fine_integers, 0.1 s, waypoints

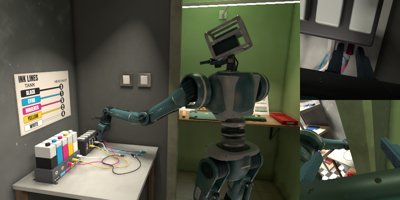R 355 -125 564, -2 99 -14, 100 2 0, 110. L 557 591 54, 20 27 -94, 79 -62 -1, 24. Base. Camera -783 850 570, 89 -42 -18, -43 -90 1
35501,-12488,56381,-12972,-13269,-11229,11000,55695,59116,5401,-26559,-12874,-4443,2362,0,0,0

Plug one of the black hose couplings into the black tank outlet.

35466,-12471,56366,-12970,-13271,-11229,11000,55295,58251,7318,-26499,-12867,-4581,2362,-25,17,-3
